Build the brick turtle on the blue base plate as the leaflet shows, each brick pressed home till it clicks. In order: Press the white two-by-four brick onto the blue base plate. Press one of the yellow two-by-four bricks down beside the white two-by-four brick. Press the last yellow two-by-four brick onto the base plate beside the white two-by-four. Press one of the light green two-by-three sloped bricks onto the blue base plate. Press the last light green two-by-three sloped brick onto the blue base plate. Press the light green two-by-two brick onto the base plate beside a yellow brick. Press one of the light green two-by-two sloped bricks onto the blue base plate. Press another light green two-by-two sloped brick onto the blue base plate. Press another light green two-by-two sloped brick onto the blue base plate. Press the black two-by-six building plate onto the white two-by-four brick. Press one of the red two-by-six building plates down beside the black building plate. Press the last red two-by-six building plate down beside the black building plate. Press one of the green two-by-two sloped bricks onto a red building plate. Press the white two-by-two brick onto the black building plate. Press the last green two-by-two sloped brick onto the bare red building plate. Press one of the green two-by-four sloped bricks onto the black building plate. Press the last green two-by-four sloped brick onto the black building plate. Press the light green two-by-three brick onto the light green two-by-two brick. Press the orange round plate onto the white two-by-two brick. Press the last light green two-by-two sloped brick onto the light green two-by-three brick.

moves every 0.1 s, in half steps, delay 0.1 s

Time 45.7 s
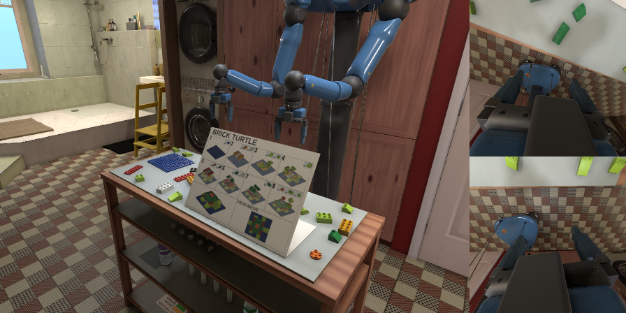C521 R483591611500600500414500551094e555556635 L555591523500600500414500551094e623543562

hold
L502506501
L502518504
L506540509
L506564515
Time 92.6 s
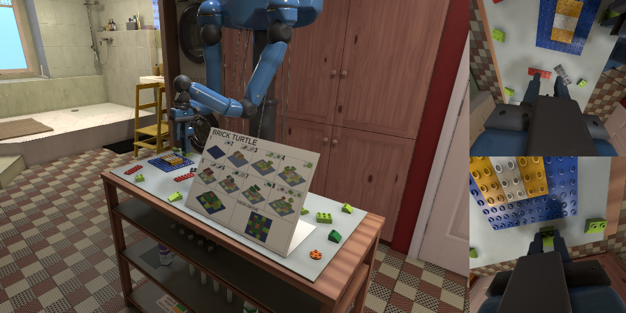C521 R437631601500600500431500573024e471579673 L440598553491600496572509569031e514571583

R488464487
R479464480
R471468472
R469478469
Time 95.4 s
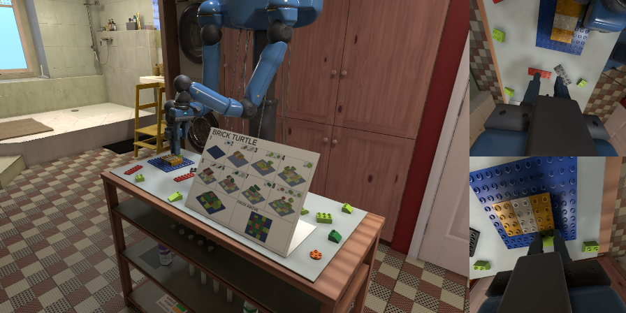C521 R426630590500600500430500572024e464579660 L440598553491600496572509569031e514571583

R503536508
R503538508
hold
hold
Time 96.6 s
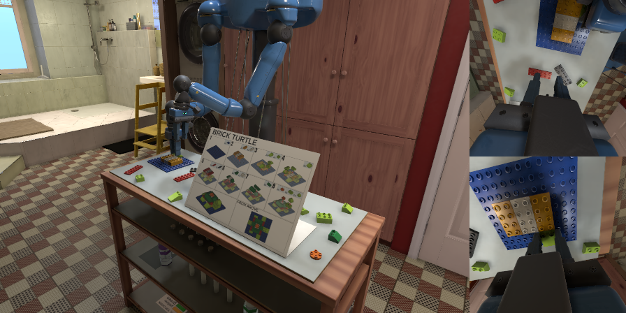C521 R426631591499600498430500572035e465579661 L440598553491600496572509569031e514571583

R499498497
R498490499
R496480504
R482464518
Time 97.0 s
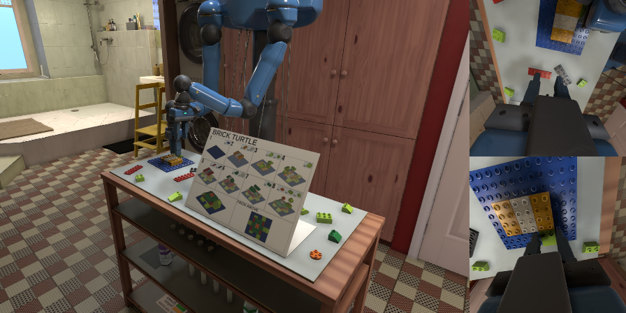C521 R426630591499600498430500572035e465579661 L440598553491600496572509569031e514571583

R466448532500500500496
R444438550496500504500
R428434564491500509500
R418434575491500509500
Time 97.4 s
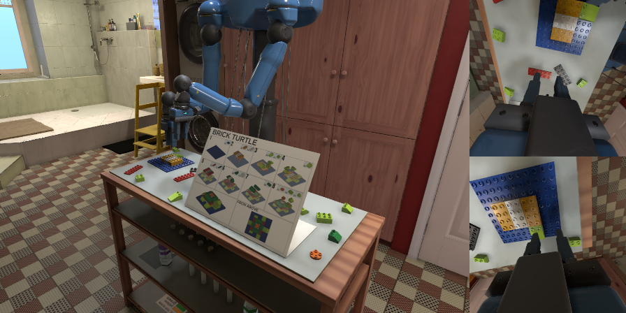C521 R418619597497600496430501571035e465579662 L440598553491600496572509569031e514571583

R413436580496500509500
R417440573496500513500
R428448560496502518500
R450464542496502516500
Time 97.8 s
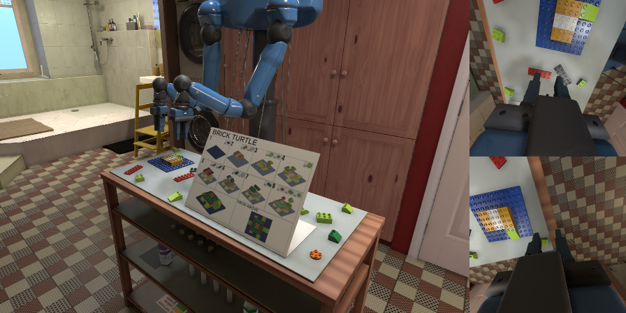C521 R400605613490599490430500571031e463579664 L440598553491600496572509569031e514571583

R469478527497500510500
R485490513499500506500
hold
hold
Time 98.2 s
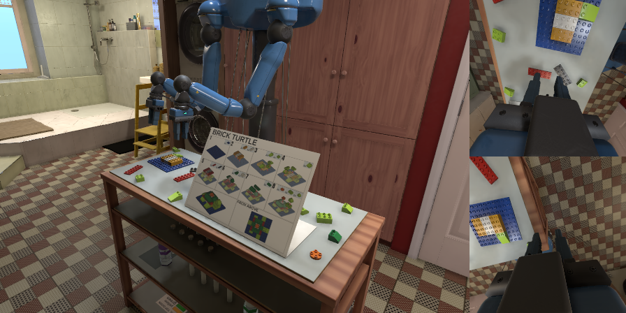C521 R392599620482598487430497572031e463579664 L440598553491600496572509569031e514571583

R500502500
R500510500e500508500 L500508500e500508500
R502522501e498522499 L500522500e500522500
R502536501e500536500 L500536500e500536500
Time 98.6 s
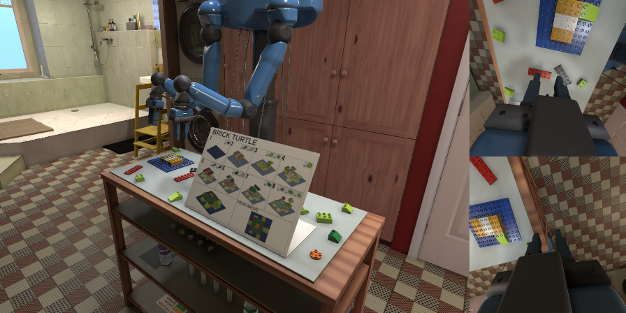C521 R392600620481597488431496572031e463580665 L440599553491600496572509569031e514571583

R500548500e502542501 L500548500e502542501
R500554500e504542502 L500554500e504544502
R500546500e502542501 L500546500e502542501
R500540500e498540499 L500540500e500542500
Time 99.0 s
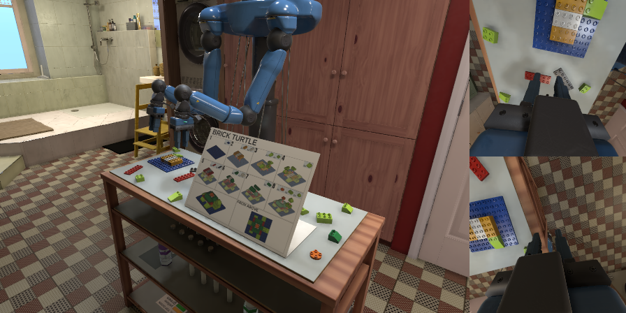C521 R392611620482598488431496572031e464589665 L440609553491600496572509569031e514580583

R500536500500500500500e496540498 L500536500e498540499
R500540500e498540499 L502540501e500540500
R500540500e500540500 L500538500e500540500
R502538501e500540500 L500538500e498540499
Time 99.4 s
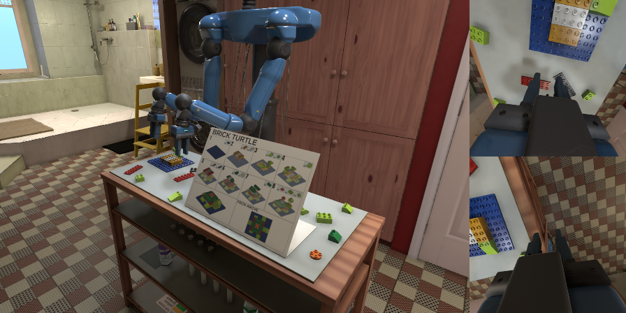C521 R392619620482598488431496572031e464598665 L440618553491600496572509569031e514589583

R500528500e495540497 L500528500e496538498
R500514500e493528496 L500514500e496526498
hold
hold
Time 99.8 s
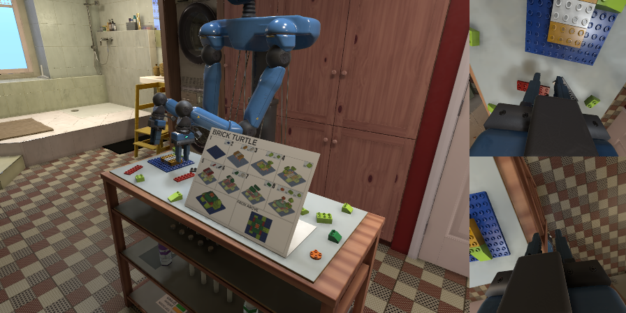C521 R392626620482598488431496572031e463606664 L440624553491600496572509569031e514597583

hold
hold
L502502487501492498500
L504502470503482499500
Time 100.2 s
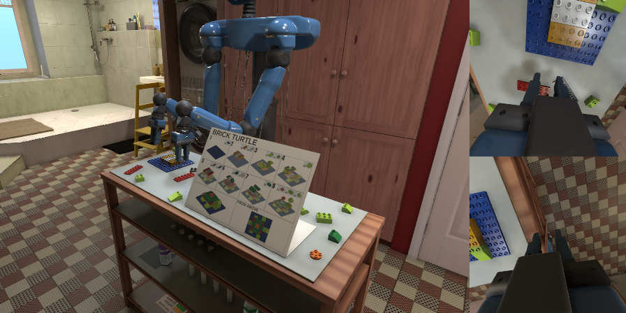C521 R392626620482598488431496572031e463606664 L440624553491600496572509569031e514597583

L505500445504466500500
L506500420505450498500
L508500399505436498500
L510502386505428498500
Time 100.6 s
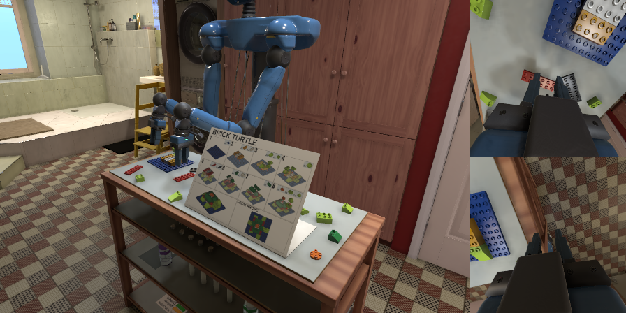C521 R392626620482598488431496572031e463606664 L441624541493600497552506585031e511595577

L512502383504426496500
L512500381504426496500
L511500380504426497500
L511502385502428496500
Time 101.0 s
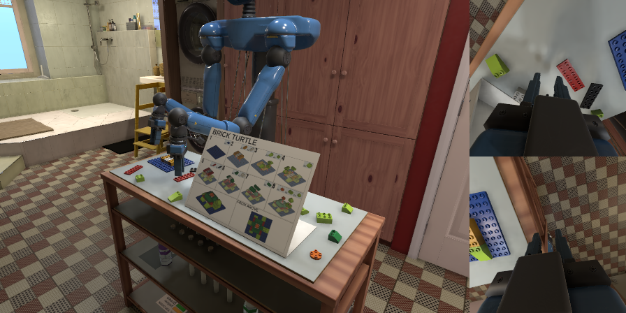C521 R392626620482598488431496572031e463606664 L443625516497600499499501600031e506587564

L510504400502436496500
L508506417501448498500
L505508445499464497500
L502510470498480499500
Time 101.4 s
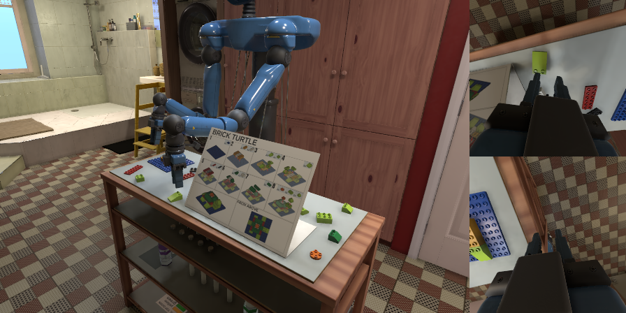C521 R392626620482598488431496572031e463606664 L446626493500600500452499588031e502575549

L499510488
L499506497500498500500
L499502502500500500500
hold
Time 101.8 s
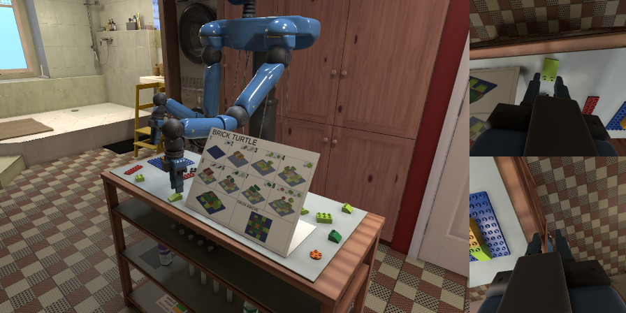C521 R392626620482598488431496572031e463606664 L446628489500600500444500583031e501572547

hold
hold
hold
L499504502
L500510504
